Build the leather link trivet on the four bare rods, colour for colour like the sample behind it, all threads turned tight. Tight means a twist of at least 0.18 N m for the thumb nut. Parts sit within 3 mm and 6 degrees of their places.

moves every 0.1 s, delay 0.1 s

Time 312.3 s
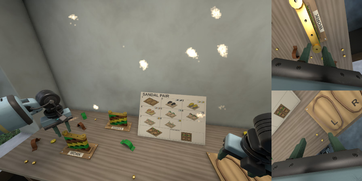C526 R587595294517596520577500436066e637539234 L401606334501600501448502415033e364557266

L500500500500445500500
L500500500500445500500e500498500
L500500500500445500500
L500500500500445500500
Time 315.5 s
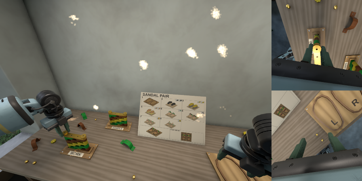C526 R587595294517596520577500436066e637539235 L401606335500600501560499580023e365559266

L500500500500556500500e499497499
L500500500500555500500
L500500500500555500500
L500500500500554500500
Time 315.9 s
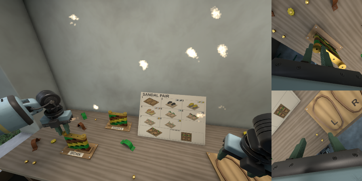C526 R587595294517596520577500436066e637539235 L401606335501600502600499510023e364558266

L500500500500555500500
L500500500500555500500
L500500500500555500500e500497500
L500500500500555500500
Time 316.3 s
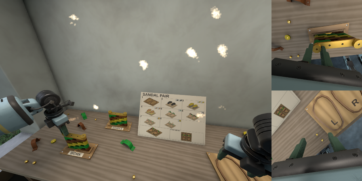C526 R587595294517596520577500436066e637539235 L401606335501600501575500434023e364558266

L500500500500555500500
L500500500500555500500
L500500500500555500500
L500500500500555500500
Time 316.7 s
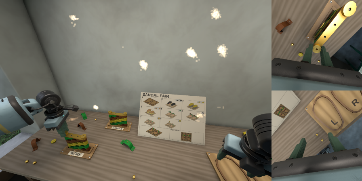C526 R587595294517596520577500436066e637539235 L401606335501600501503501400023e364558266

L500500500500555500500
L500500500500555500500e499497499
L500500500500555500500
L500500500500555500500
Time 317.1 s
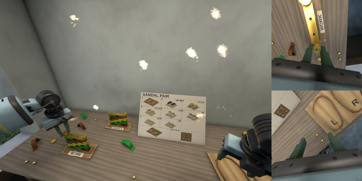C526 R587595294517596520577500436066e637539235 L401606335501600501429501430023e364557266

L500500500500555500500
L500500500500555500500
L500500500500555500500
L500500500500552500500
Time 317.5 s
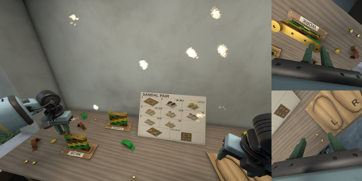C526 R587595294517596520577500436066e637539235 L401606335501600501400501504023e364558266

L500500500500533500500
hold
hold
L500500500500500500500
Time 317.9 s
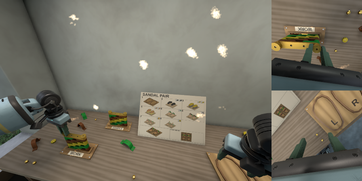C526 R587595294517596520577500436066e637539235 L401606335500600501405500533023e365558266

L500500500500496500510
L500500500500477500500e499495499
L500500500500457500500
L500500500500447500500
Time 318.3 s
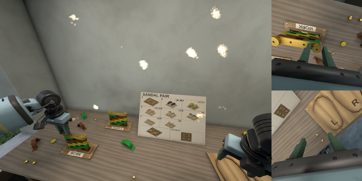C526 R587595294517596520577500436066e637539235 L401606335500600501401500510033e364557266

L500500500500445500500
L500500500500445500500
L500500500500445500500
L500500500500444500500
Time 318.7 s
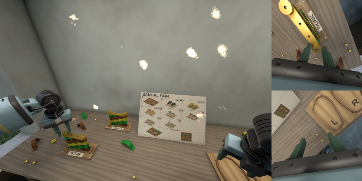C526 R587595294517596520577500436066e637539235 L401606335501600501431501427033e364558266

L500500500500444500500
L500500500500445500500
L500500500500445500500e499497499
L500500500500445500500
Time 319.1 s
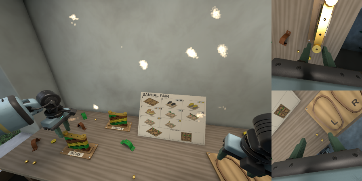C526 R587595294517596520577500436066e637539235 L401606335501600501496501400033e364558266

L500500500500444500500
L500500500500445500500
L500500500500445500500
L500500500500445500500
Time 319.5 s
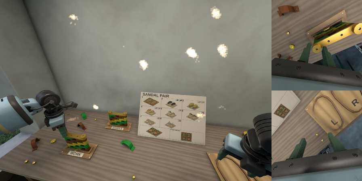C526 R587595294517596520577500436066e637539234 L401606335501600501578500437033e364558266

L500500500500445501500
L500500500500445501500
L500500500500445500500e500498500
L500500500500445500500
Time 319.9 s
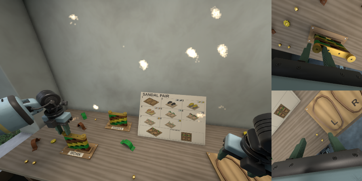C526 R587595294517596520577500436066e637539234 L401606335500600501599499514033e364558266

L500500500500445500500
L500501500500445500500
L500500500500445500500
L500500500500445500500
